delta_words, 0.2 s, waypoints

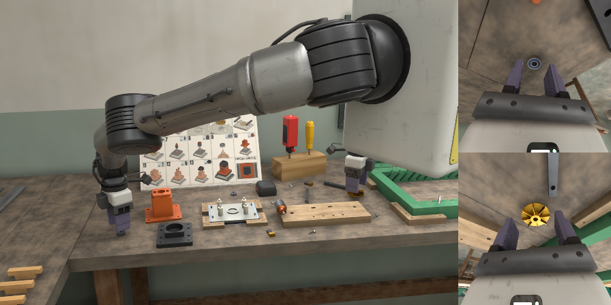R 393 521 1185, 0 100 0, 59 1 81, 66. L -311 525 975, 0 100 0, 60 0 -80, 40. Base. Camera 564, -1 32 95, 100 2 0

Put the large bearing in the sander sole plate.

R right 0 tipaway 0 L right 0 B500500500
